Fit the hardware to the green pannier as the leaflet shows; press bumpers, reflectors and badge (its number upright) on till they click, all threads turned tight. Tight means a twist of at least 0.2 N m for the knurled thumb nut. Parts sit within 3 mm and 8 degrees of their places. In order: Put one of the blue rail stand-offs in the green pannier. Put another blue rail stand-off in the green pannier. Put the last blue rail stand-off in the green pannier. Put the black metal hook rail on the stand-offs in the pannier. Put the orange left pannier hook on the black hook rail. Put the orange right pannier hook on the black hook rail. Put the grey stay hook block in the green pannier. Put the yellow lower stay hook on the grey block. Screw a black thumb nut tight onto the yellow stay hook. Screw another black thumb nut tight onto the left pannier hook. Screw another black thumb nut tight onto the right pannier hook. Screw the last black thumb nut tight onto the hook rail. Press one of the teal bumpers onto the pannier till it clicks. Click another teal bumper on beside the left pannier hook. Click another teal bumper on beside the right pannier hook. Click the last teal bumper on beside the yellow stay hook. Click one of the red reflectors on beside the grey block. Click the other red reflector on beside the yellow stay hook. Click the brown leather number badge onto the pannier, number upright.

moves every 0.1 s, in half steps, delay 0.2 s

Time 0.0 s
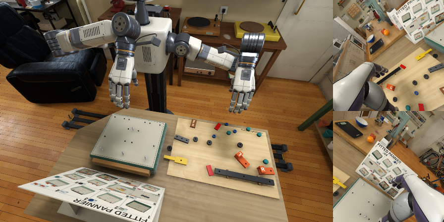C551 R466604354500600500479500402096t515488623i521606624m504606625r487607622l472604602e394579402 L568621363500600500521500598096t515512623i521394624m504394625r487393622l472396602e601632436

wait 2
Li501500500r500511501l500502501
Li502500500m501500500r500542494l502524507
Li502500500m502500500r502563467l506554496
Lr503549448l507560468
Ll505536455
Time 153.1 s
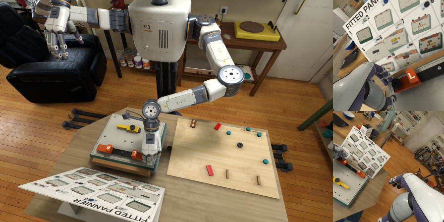C551 R408580393500600500479500402096t515488623i521606624m504606625r487607622l472604602e352571460 L479665322500600500503500600030t513475624i524429625m506430625r490460566l479461559e560601368

L439500505i500508499
L458500481i499508499
L482500458i500502500m501508499
L517500459i500499500
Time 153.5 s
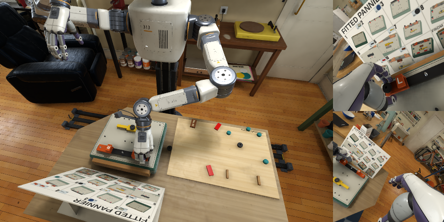C551 R407580393500600500479500402096t515488623i521606624m504606625r487607622l472604602e352571460 L469665322500600500504500600031t515476624i524432625m506428625r490460566l479461559e550601367

L539500479m500501500e529492501
L553502493m500499500
L552500497
L524502510t492495499
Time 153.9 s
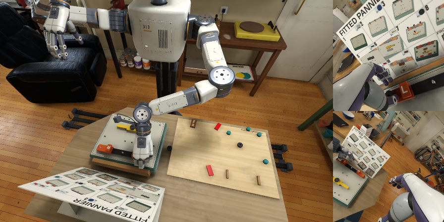C551 R407580393500600500479500402096t515488623i521606624m504606625r487607622l472604602e352571460 L472665317499600500504500600032t521478625i524431625m506432625r490460566l479461559e551601367

L488500522t493492499
L473502524
Lt500499500
Lt502501500
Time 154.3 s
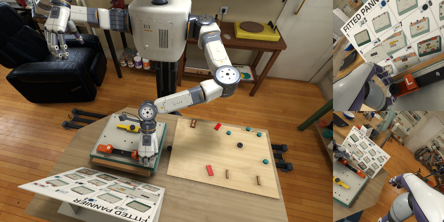C551 R408580393500600500479500402096t515488623i521606624m504606625r487607622l472604602e352570460 L475665320500600500504500600029t513475624i524431625m506431625r490460566l479461559e555601367

hold
hold
hold
L501502498t500496500i500504500m500505500
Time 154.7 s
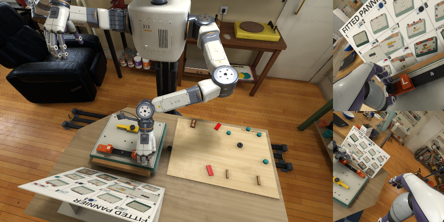C551 R407580394500600500479500402096t515488623i521606624m504606625r487607622l472604602e352570460 L474665321500600500504500600030t515476624i524431625m506431625r490460566l479461559e555601367

L503502497501498498500
Lm500505500
L502500501500500500500t500497500m500504500
L502500501500502500500t500501500i500499500m500501500
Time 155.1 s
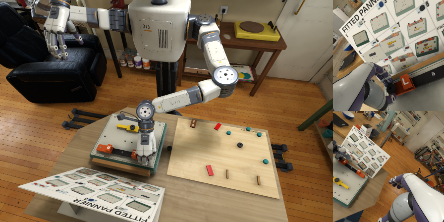C551 R407580394500600500479500402096t515488623i521606624m504606625r487607622l472604602e352570460 L475665320501600500503500600023t515472624i524434625m506435625r490460566l479461559e555601367

L502500501500506500500t501488497i499506499m500506498r500500499l500499499
L500500500500516500500t502476492i498512497m499511495r500500497l501500498
L500500500500528500500t503470488i498515495m499515493l501500497
L500500500500536500500t503472489r500500497l501500497e528492503
